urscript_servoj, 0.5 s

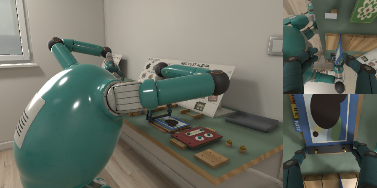R joints 120 55 -69 126 -79 92 99, 376 -60 26, -3 1 -100, -100 2 3, 115, tips 0 -66 146, 12 66 147, -12 66 147. L joints 83 140 -49 130 -15 70 6, 307 269 148, -3 -64 -77, 100 -4 0, 62, tips 0 40 146, 12 -39 147, -12 -39 147. Torso joints 320. Base. Camera -255 -822 378, 55 80 -24, 83 -56 0
servoj([2.0866, 0.9673, -1.1958, 2.1993, -1.3731, 1.5989, 1.7311]) # right
rq_move(23) # right
set_thumb([0.000, -0.066, 0.146]) # right
set_index([0.012, 0.066, 0.147]) # right
set_middle([-0.012, 0.066, 0.147]) # right
servoj([1.4549, 2.4490, -0.8611, 2.2740, -0.2705, 1.2222, 0.1067]) # left
rq_move(131) # left
set_thumb([0.000, 0.040, 0.146]) # left
set_index([0.012, -0.039, 0.147]) # left
set_middle([-0.012, -0.039, 0.147]) # left
set_torso([0.320])
set_base([0.000, 0.000, 0.0000])

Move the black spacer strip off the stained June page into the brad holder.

servoj([2.1223, 0.9757, -1.1883, 2.1903, -1.3334, 1.6073, 1.7261]) # right
rq_move(50) # right
set_thumb([0.000, -0.062, 0.147]) # right
set_index([0.012, 0.063, 0.148]) # right
set_middle([-0.012, 0.062, 0.148]) # right
servoj([1.4535, 2.4477, -0.8630, 2.2750, -0.2720, 1.2200, 0.1057]) # left
rq_move(129) # left
set_torso([0.321])
set_base([0.000, 0.000, -0.0001])
